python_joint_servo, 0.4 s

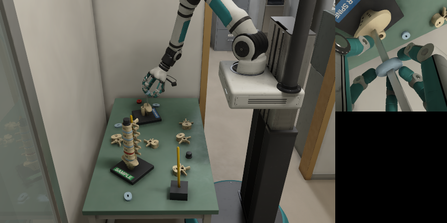R joints 45 44 117 88 33 -144, 516 -261 909, 56 21 -80, 77 23 60, 44, tips 0 -52 147, 28 -9 147, 12 16 146, -10 16 146, -30 -9 147. Torso joints 788. Base. Camera 396 1250 1679, 1 -86 -51, -100 -1 0
arm.servo_j([0.782, 0.772, 2.037, 1.530, 0.573, -2.517])
arm.gripper.move(0.044)
arm.move_thumb(0.000, -0.052, 0.147)
arm.move_index(0.028, -0.009, 0.147)
arm.move_middle(0.012, 0.016, 0.146)
arm.move_ring(-0.010, 0.016, 0.146)
arm.move_little(-0.030, -0.009, 0.147)
torso.move(0.788)
base.move(0.000, 0.000, 0.000)

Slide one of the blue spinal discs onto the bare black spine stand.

arm.servo_j([0.781, 0.904, 1.979, 1.645, 0.573, -2.654])
arm.move_index(0.027, -0.009, 0.146)
arm.move_ring(-0.009, 0.015, 0.146)
arm.move_little(-0.029, -0.008, 0.148)
